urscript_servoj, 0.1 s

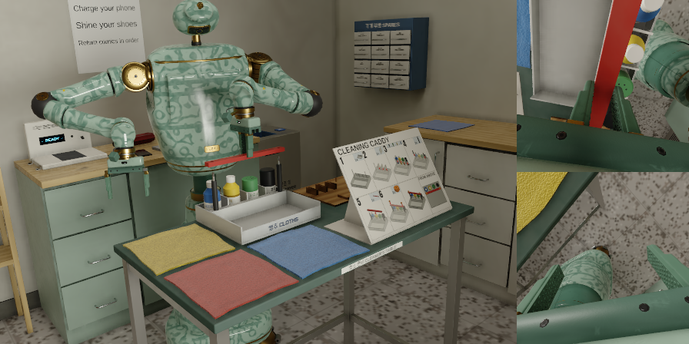R joints 13 80 -45 140 72 -87 103, 273 -333 114, 16 -4 -99, -29 -96 0, 110. L joints 69 20 -70 109 123 -138 60, 389 50 227, 1 0 -100, -97 -26 -1, 23. Torso joints 414. Base. Camera 1879 -486 610, -90 35 -27, 37 93 -5
servoj([0.2198, 1.4045, -0.7794, 2.4395, 1.2479, -1.5195, 1.8050]) # right
rq_move(0) # right
servoj([1.2052, 0.3433, -1.2157, 1.9109, 2.1413, -2.4041, 1.0459]) # left
rq_move(201) # left
set_torso([0.414])
set_base([0.000, 0.000, 0.0000])

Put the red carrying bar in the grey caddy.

servoj([1.1813, 0.3427, -1.2130, 1.9090, 2.1120, -2.4013, 1.0330]) # left
rq_move(255) # left
set_base([0.000, 0.000, 0.0003])
